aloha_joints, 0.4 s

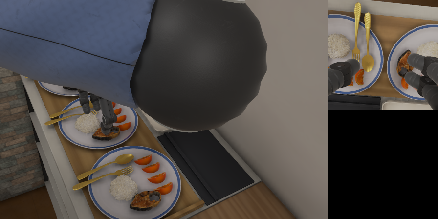R joints 99 80 -114 135 -78 -10 80, 456 -454 185, 0 0 -100, 42 91 0, 69, tips 0 -47 177, 15 45 178, -15 45 178. Torso joints 867. Base. Camera -2 -874 771, 67 34 -66, 54 -84 12
[1.726, 1.391, -1.988, 2.364, -1.366, -0.177, 1.389, 0.45, 0.000, -0.047, 0.177, 0.015, 0.045, 0.178, -0.015, 0.045, 0.178, 0.867, 0.000, 0.000, 0.000]

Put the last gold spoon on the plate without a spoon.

done
